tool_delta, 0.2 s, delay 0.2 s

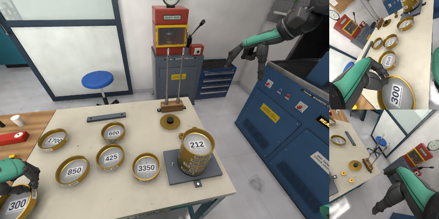R 275 213 439, 1 100 -1, -64 1 77, 96, tips 15 -12 123, 24 105 124, 6 106 125, -10 40 66, -21 39 60. L -392 451 144, 0 100 1, -56 1 -83, 0, tips 15 -41 124, 23 -53 125, 6 -52 125, -10 -41 58, -22 -41 53. Base. Camera 1321, 1 68 74, 100 -2 0

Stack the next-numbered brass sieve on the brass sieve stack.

R500500500t500500500i500500500m499500500r500500500l500499501 L551440452501501500500t502484494i499507497m499507497r500500499l500499498 B500500500
